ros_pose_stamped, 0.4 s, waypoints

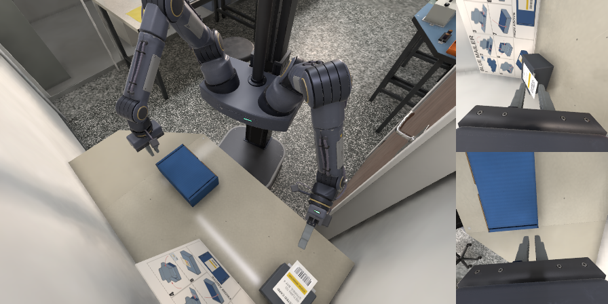R 533 -160 138, 4 -1 -100, 97 -26 4, 12. L 557 446 112, 91 4 -41, -42 10 -90, 26. Base. Camera 767 327 839, -45 -29 -85, -51 86 -3
right_pose: {position: {x: 0.5329, y: -0.1596, z: 0.1381}, orientation: {x: 0.793, y: 0.609, z: 0.011, w: 0.014}}
right_gripper: {position: 0.0115}
left_pose: {position: {x: 0.5566, y: 0.4459, z: 0.1117}, orientation: {x: -0.571, y: 0.618, z: -0.351, w: 0.411}}
left_gripper: {position: 0.0260}
base: {forward: 0.0000, left: 0.0000, turn_left: 0.000}

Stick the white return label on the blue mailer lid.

right_pose: {position: {x: 0.5329, y: -0.1596, z: 0.1381}, orientation: {x: 0.792, y: 0.610, z: 0.015, w: 0.020}}
left_pose: {position: {x: 0.5537, y: 0.5022, z: 0.1077}, orientation: {x: -0.555, y: 0.577, z: -0.387, w: 0.457}}
base: {forward: 0.0001, left: -0.0001, turn_left: 0.000}
